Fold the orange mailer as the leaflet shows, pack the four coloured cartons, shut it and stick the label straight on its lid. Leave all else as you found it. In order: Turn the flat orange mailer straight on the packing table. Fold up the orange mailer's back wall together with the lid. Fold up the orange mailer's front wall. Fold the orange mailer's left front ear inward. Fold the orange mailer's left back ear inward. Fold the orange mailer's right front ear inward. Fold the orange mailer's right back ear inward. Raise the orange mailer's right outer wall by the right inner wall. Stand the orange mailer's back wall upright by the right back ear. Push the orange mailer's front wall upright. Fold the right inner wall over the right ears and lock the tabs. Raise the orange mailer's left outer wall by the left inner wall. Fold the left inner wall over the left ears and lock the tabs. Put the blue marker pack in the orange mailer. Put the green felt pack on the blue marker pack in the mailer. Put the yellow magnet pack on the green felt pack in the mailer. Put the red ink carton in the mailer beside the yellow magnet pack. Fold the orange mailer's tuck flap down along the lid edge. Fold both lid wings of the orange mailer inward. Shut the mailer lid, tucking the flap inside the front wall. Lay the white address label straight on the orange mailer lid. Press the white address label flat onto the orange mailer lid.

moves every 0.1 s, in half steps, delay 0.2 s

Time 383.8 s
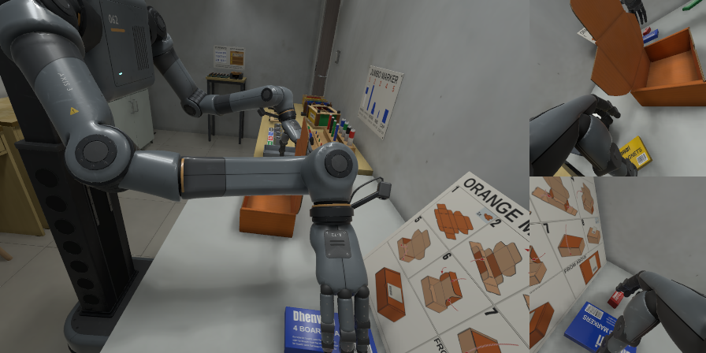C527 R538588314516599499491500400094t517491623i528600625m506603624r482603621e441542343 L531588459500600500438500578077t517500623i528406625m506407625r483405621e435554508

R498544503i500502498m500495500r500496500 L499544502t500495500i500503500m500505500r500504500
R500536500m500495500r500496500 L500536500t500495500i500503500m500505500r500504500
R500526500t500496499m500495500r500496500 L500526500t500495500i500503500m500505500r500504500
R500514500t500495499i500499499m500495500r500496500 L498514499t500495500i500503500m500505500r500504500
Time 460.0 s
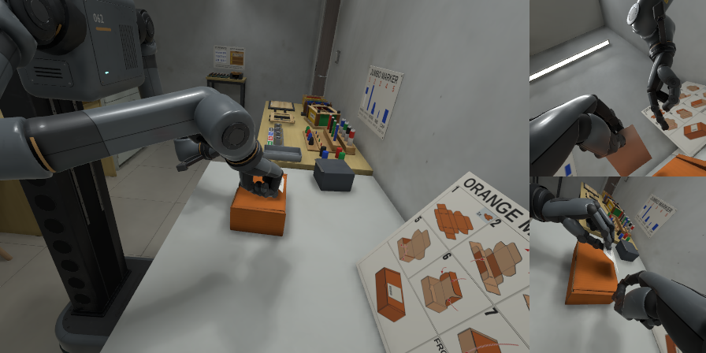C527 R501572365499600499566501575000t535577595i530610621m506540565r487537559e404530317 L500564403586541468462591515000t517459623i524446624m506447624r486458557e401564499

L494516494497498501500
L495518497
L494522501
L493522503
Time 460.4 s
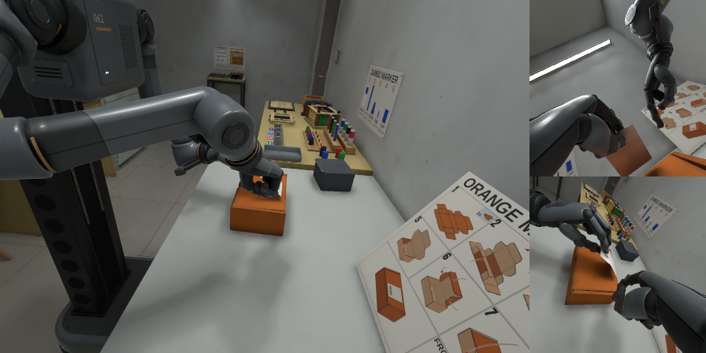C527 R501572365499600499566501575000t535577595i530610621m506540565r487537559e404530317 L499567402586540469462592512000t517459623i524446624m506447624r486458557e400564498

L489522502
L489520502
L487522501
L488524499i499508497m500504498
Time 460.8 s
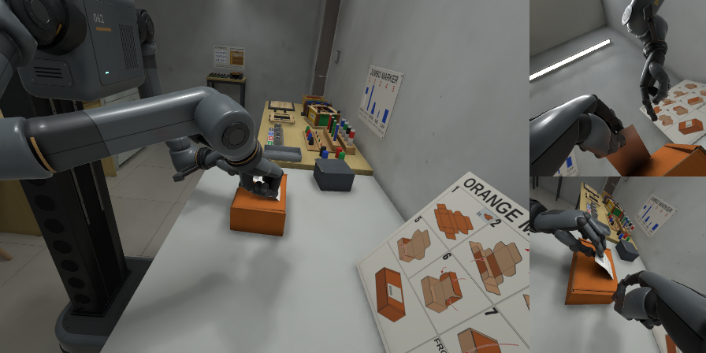C527 R501572365499600499566501575000t535577595i530610621m506540565r487537559e404530317 L498572402586540469461592512000t517459623i524446624m506447624r486458557e400564498

L490522501
L493520503
L494520501
L497512501
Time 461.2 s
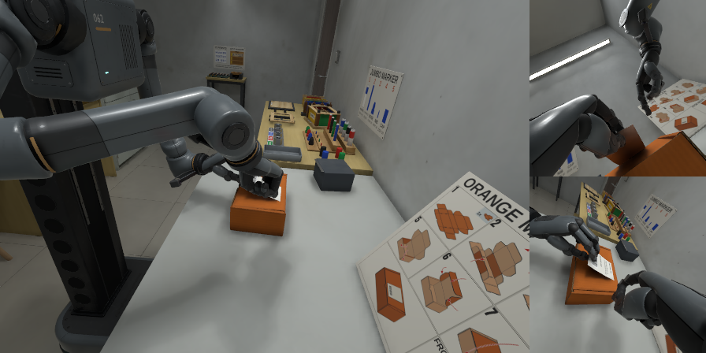C527 R501572365499600499566501575000t535577595i530610621m506540565r487537559e404530317 L495577402586540469462592512000t517459623i524446624m506447624r486458557e400564498

hold
hold
hold
R517506533505490496500 L502498497500496500500
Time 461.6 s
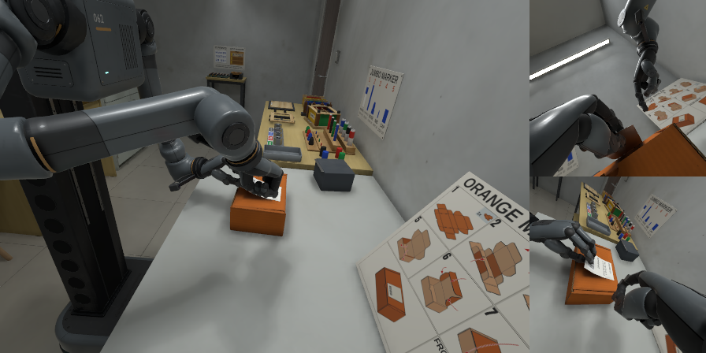C527 R501572365499600499566501575000t535577595i530610621m506540565r487537559e404530317 L495579402586540469461591512000t517459623i524446624m506447624r486458557e400564498

R531512566510480492500 L502500494500494500500
R538516580513476492500 L503500495
R537516578513476492500 L503500499500498500500
R532518564510480492500
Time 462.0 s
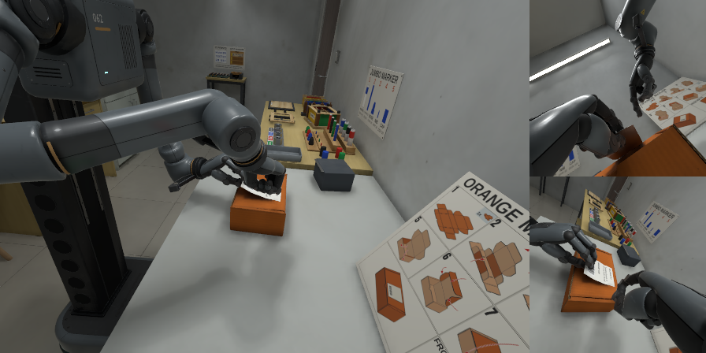C527 R504573372502600503560497580000t535577595i529610621m506540565r487537559e408533319 L495579402587540471461592511000t517459623i524446624m506447624r486458557e400564497

R521524545506486494500
R509534523
R503536507 L498500499
R500524500501500498500
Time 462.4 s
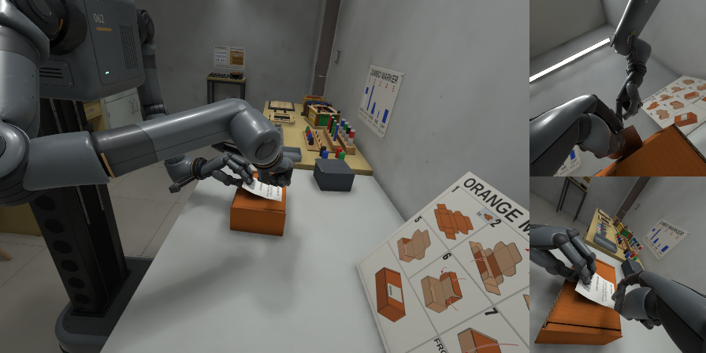C527 R511578386506599510548488587000t535577595i529610621m506540565r487537559e417537326 L495579402587540472461591511000t517459623i524446624m506447624r486458557e400564496

hold
R500500500
hold
R500502500
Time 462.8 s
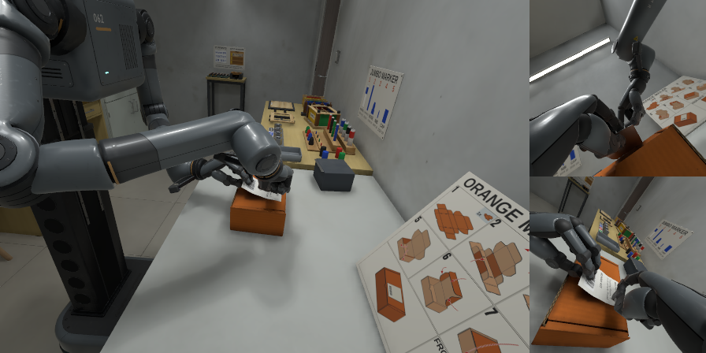C527 R512583387506599511547487587000t535577595i529610621m506540565r487537559e417539327 L495579401587540472461591511000t517459623i524446624m506447624r486458557e400564496

R500518500
R500534500
R500536500
R500528500
R498524499i500500499
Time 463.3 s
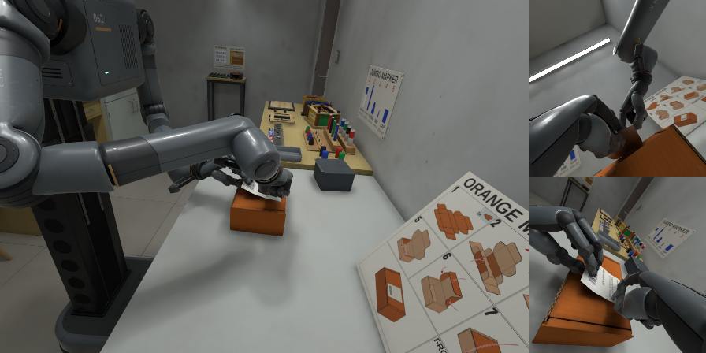C527 R512586387506599511547487587000t535577595i529610621m506540565r487537559e416540328 L495579401587540472461591511000t517459623i524446624m506447624r486458557e400564496

R498522499i500498500
R498520499i500495502
R498520499i500496502
R498522499i499495502
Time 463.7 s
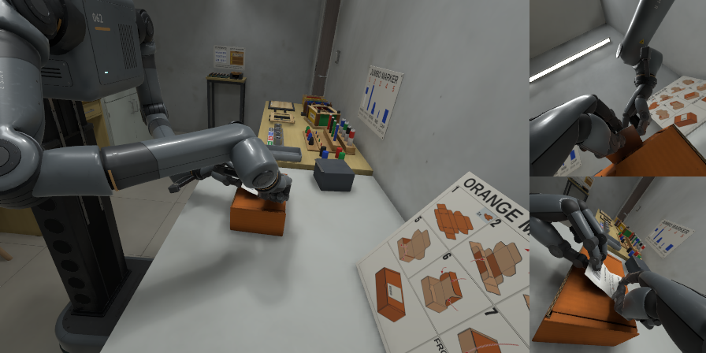C527 R512589387508599513547485587000t535577595i530616618m506540565r487537559e416541329 L495579401587540472461592511000t517459623i524446624m506447624r486458557e400564496

R499522502i499493503
R499524502i499492504
Ri499491504
R499524502i499490505
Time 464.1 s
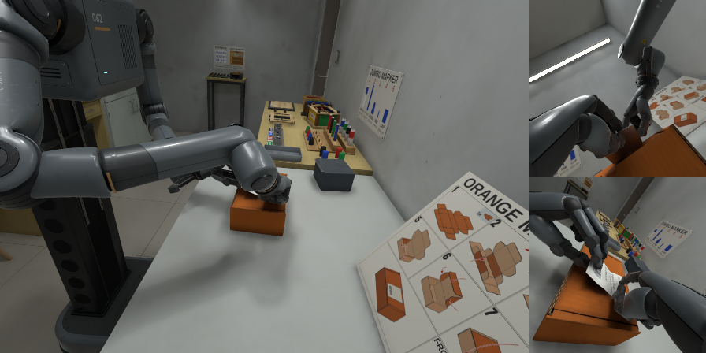C527 R512590387509599514547483587000t535577595i530617617m506540565r487537559e415541329 L495579401587540472461592511000t517459623i524446624m506447624r486458557e400564496

R499526502i499489505
Ri499489505
Ri499488505
Ri499487506
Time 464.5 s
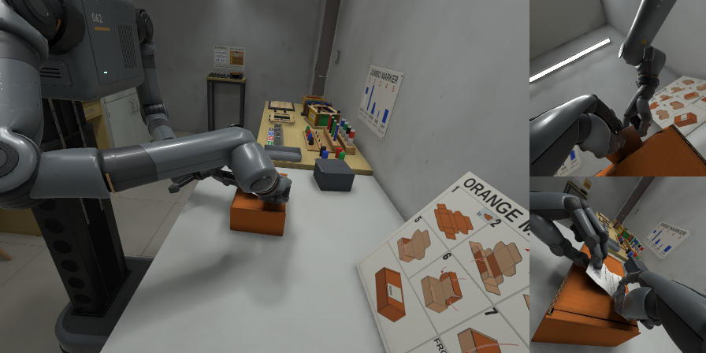C527 R512590387509598515546482587000t535577595i530616618m506540565r487537559e415541329 L495579401587540472461592511000t517459623i524446624m506447624r486458557e400564496

Ri499486506
Ri498484506
R498528499i498483506
Ri498482506 Lt499500500i500497500m500497500
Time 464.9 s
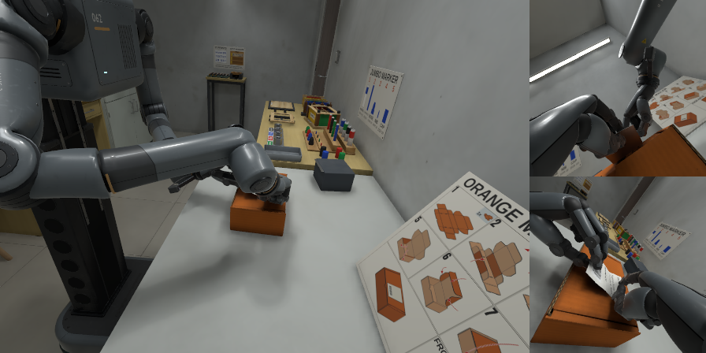C527 R512590387509598516546481587000t535577595i530615618m506540565r487537559e415541329 L495579401587540472461592511000t517459623i524446624m506447624r486458557e400564496

Ri498481506 Lt499500500
Lt500499500
Ri498480506 Lt500499500i500497500m500497500
Ri498479506 Li500497500m500497500
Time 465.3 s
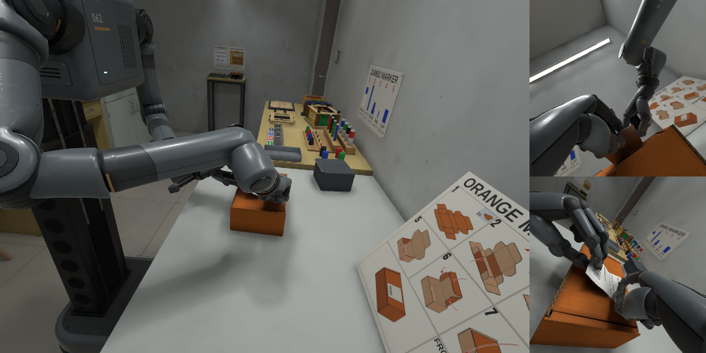C527 R512589387510598516546481587000t535577595i530614619m506540565r487537559e415542329 L495579401587540472461592511000t516460623i524444624m506445624r486458557e400564496

Lm500497500
Ri498478506 Li500497500m500497500
R498530496487500508500 Li500497500m500497500
Ri498478506 Lm500497500
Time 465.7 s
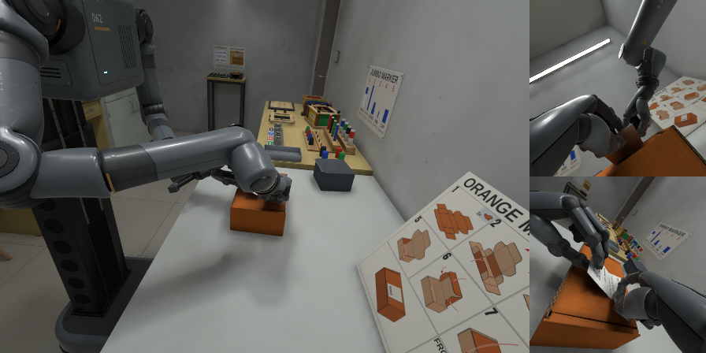C527 R512589387510598516546481587000t535577595i530613619m506540565r487537559e415542330 L495579401587540472461592511002t516460623i525441624m506442624r486458557e400564496

Ri498477506 Li500497500m500497500
Li500497500m500497500
Lm500497500
Ri498477506 Li500497500m500497500
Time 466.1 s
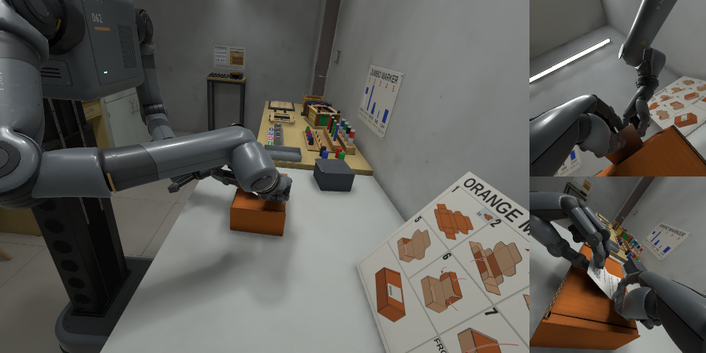C527 R512589388509598517546481587000t535577595i530612620m506540565r487537559e415542330 L495579402587540472461592511005t516460623i525438624m506439624r486458557e400564496

Ri498476506 Li500496500m500497500
Lm500496500
L507504500i500496500m500496500
Ri498476506 Li500495500m500496500
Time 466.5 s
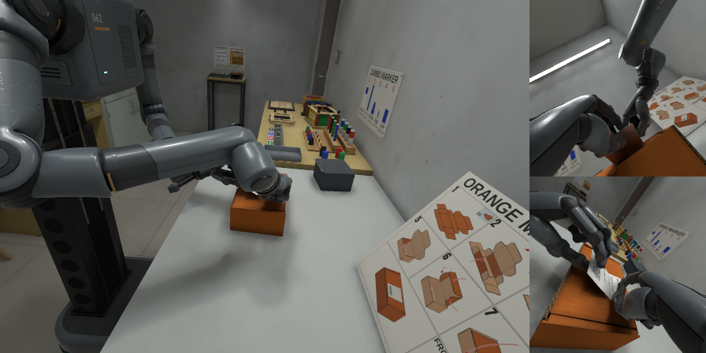C527 R512589388509598517546481587000t535577595i530612620m506540565r487537559e415542330 L495579402587540472461592511009t516460623i525434624m506435624r486458557e400564496

L507504500i500495501m500496501
Ri498475506 Li500495501m500495501
Li500495501m500495501
Li500496500m500496500
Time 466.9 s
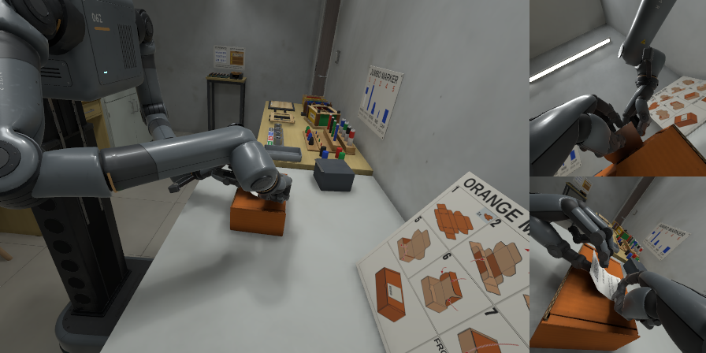C527 R512589388509598517546481586000t535577595i530611620m506540565r487537559e415542330 L495579402587540472461592511013t517459623i526429624m506430624r486458557e400564496

Li500497500m500496500
Li500497500m500496500
Ri497475506 Li500497500
L503504499
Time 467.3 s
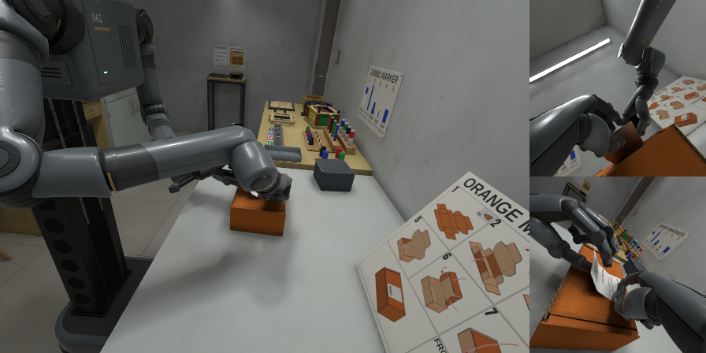C527 R512589388509598517546481586000t535577595i530611620m506540565r487537559e415542330 L495579402587540472461592511018t517459623i526424625m506425625r486458557e400564496

L498504499
Ri497475506 L493502500
L484500502
L472500503
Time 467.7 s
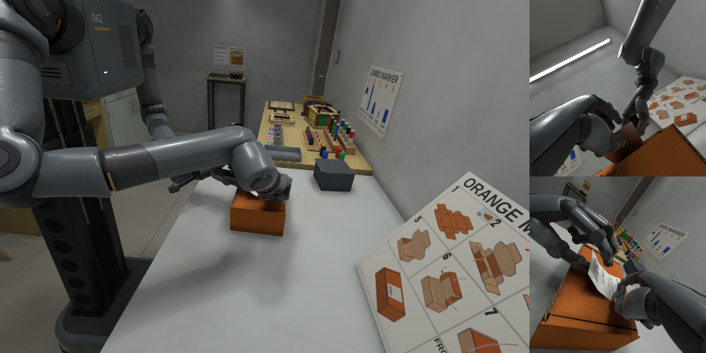C527 R512589388509598517546481586000t535577595i530610621m506540565r487537559e415542330 L494579402587540472461592511021t517459623i526421625m506422625r486458557e400564496

R496532492i498476505 L461498501
R497530491 L455496499
R496530492 L466500501e483498515
L487502501
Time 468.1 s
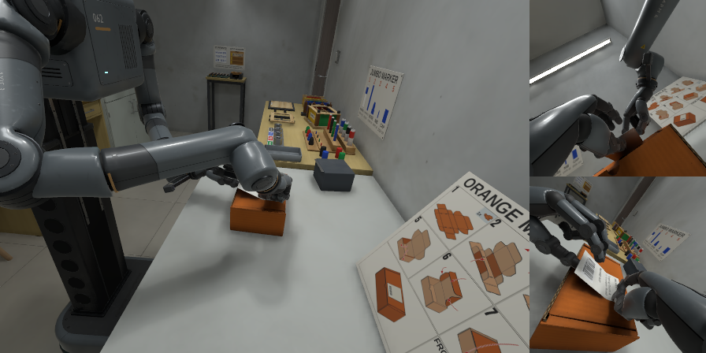C527 R512589388509598517546480587000t535577595i529609621m506540565r487537559e415541330 L490579402587540472461592511025t515463624i526421625m506422625r486458557e396564498

L501502498
Ri498478504 L504502498
Ri498479504
hold
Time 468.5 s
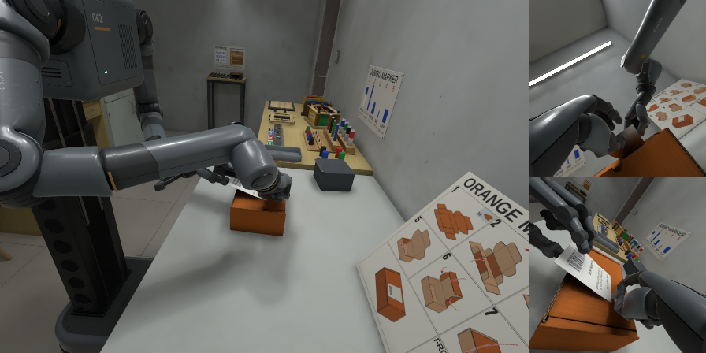C527 R512589388509598516546481587000t535577595i529608621m506540565r487537559e416541330 L485579403587540472461592511022t516459623i526421625m506422625r486458557e394564500

hold
Ri498479504
R496528492 Li500504500m500504500r500502510
R496514492i498479504 Lt501498501i499506500m500505500
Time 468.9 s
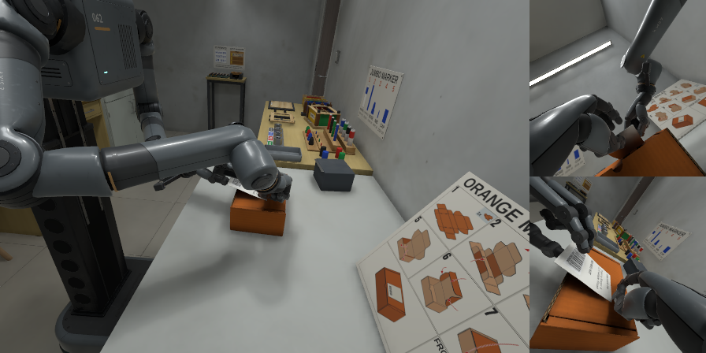C527 R512589388509598516547481587000t535577595i529609621m506540565r487537559e416541330 L485579403587540472461592511022t516459623i526421625m506422625r486458557e394564500

R496496492 Lm500505500
R497482491 Li499507500m500505500
R494472487i498484502 Li499507500m500505500
R490460472493500503500i499490501 Li499507500m500505500
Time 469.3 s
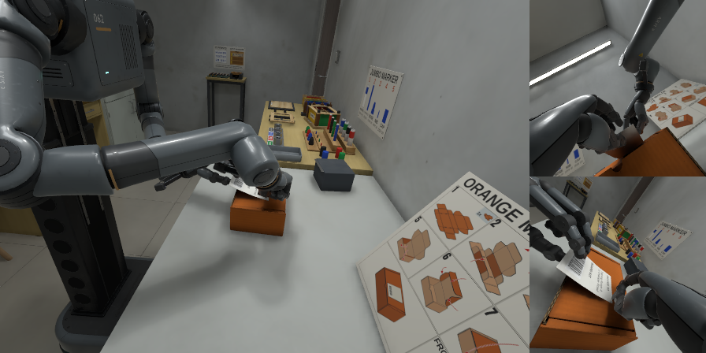C527 R512586387507599513547485587000t535577595i528595624m506540565r487537559e416540328 L485579403587540472461592511014t517458624i526427625m506427625r487460566e394564500

R485450457492500504500i501510499 Li499507500m500505500
R482450445492500504500i501515498 Li499507500m500505500
R482454445495498504500i501515498 Lt500500499i499507499m500505500
R488474463496498502500i501512497 L500498500i499507499m500505500
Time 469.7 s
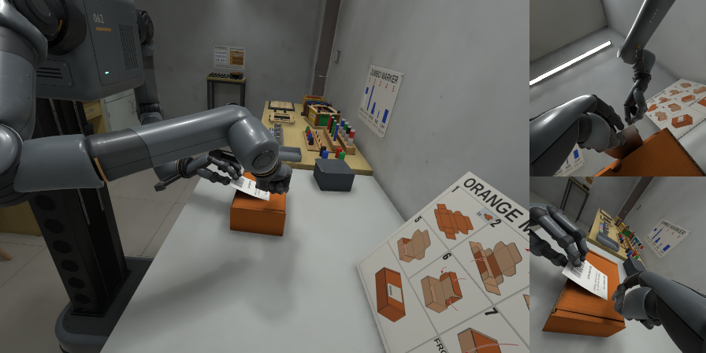C527 R510578380505599509547490587000t535577595i528593625m506540565r487537559e415537325 L485579403587540472461592511007t517458624i525435625m506433625r487460566e394564500

R496492488i501509497 L503492499i499506500m500505500
L504482501i500505500m500505500
L509474501t500501500i499505500m500505500
L518470502500502500500t500501500i500502499m500506499
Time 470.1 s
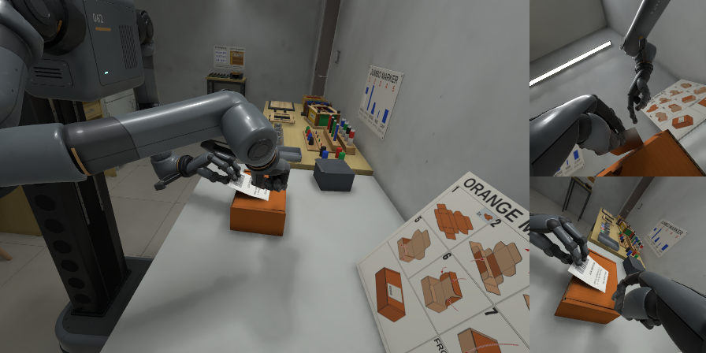C527 R507573374504600507547492588000t535577595i529609621m506540565r487537559e412532320 L485578402587540472461592511000t517458623i524443625m506439625r487460566e394564500

L529468503m500506500
L540470505502504501500i500502499m500501499
L544472505503504499500t501493498i500505499m500501499r500500499
L546474507503504499500t501488496i499507498m500502498r500500497
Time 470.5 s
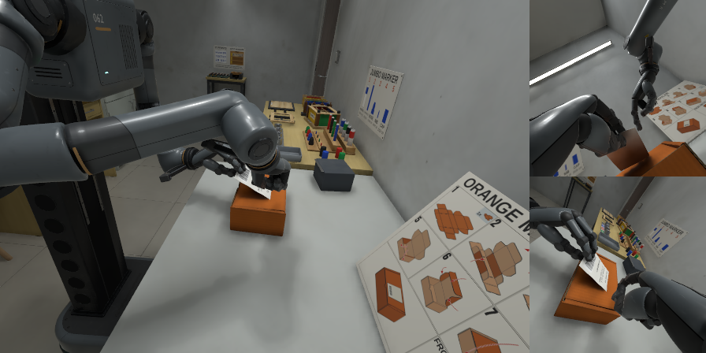C527 R507573374504600507547492588000t535577595i530610620m506540565r487537559e413532321 L490571403587540471461591511000t517460624i524445625m506445625r487460566e394564500

L543476504503504499500t501486495i499508498m500505498e527498503
L525484502500504500500r500500497
Lt502487495i499508497r500500497
hold
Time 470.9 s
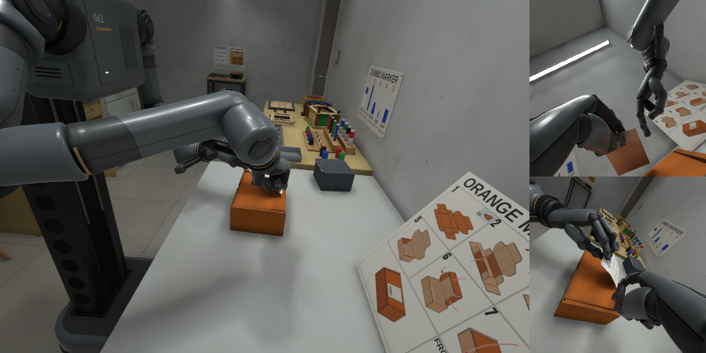C527 R508573374504600507547492588000t535577595i530610620m506540565r487537559e413532321 L499566404586541469462591514000t517458623i524446625m506444624r487460564e399564500

Lr500500497
L500500500r500500497
hold
L499500502r500499498
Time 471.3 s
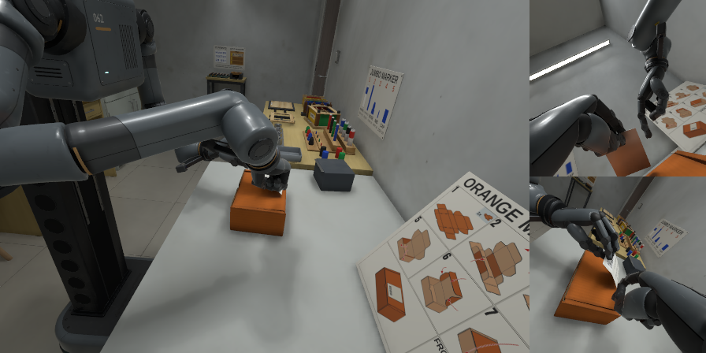C527 R508573374504600507547492588000t535577595i530610620m506540565r487537559e413532321 L499566404586541468462591514000t517458623i524447625m506444624r487459560e399564500

hold
hold
Lr500499499
hold
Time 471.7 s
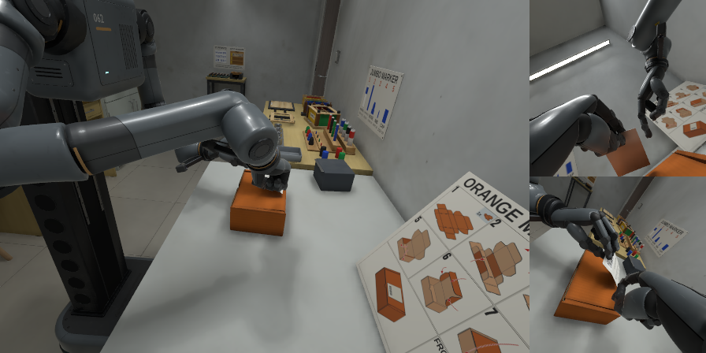C527 R508573374504600507547492588000t535577595i530610620m506540565r487537559e413532321 L499566404586541468462591514000t517458623i524447625m506444624r487459558e399564500

hold
L499502497492498502500
L497504493479496503500
L497508491473494504500
L497510491474494502500
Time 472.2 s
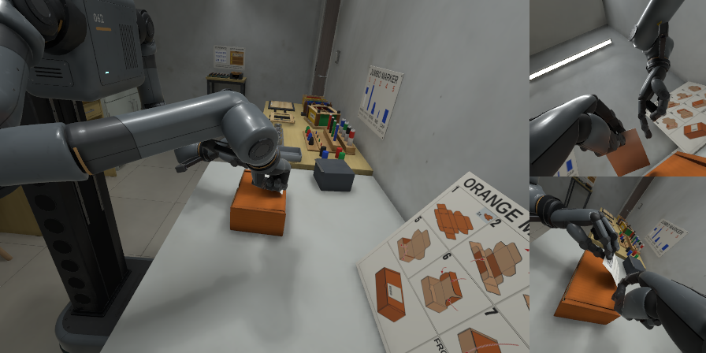C527 R508573374504600507547492588000t535577595i530610620m506540565r487537559e413532321 L499566404586540467461592510000t517458623i524447625m506444624r487458557e399564500

L498514496483496501500
L497518498
L494522501
L489522502
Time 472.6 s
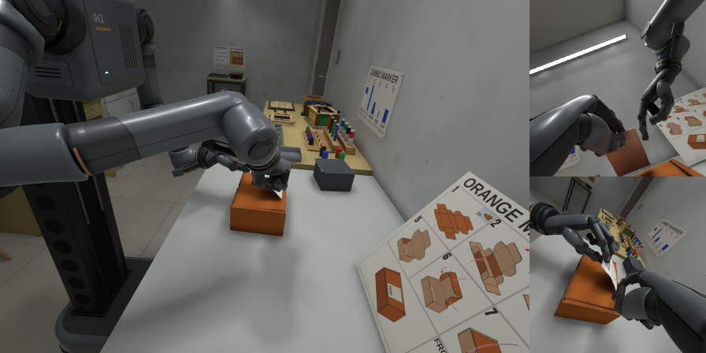C527 R508574374504600507547492588000t535577595i530610620m506540565r487537559e413532321 L499568402586536464460591494000t517458623i524447625m506444624r487458557e400564496

L487522501
L487522501
L489522502
L490524501
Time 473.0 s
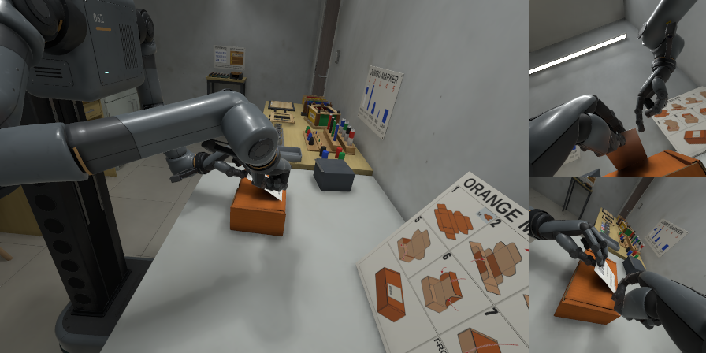C527 R508573374504600507547492588000t535577595i530610620m506540565r487537559e413532321 L497573402586536464460591494000t517458623i524447625m506444624r487458557e400564496

L492522502
L494520501
L496516502
hold
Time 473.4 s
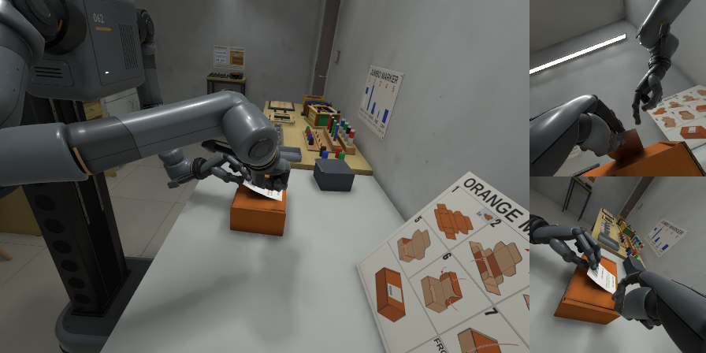C527 R508573374504600507547492588000t535577595i530610620m506540565r487537559e413532321 L495578403586536464460591495000t517458623i524447625m506444624r487458557e399564496

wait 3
L498500499
hold
hold
R501500503503500499500 L500498500
R506508521509500497500
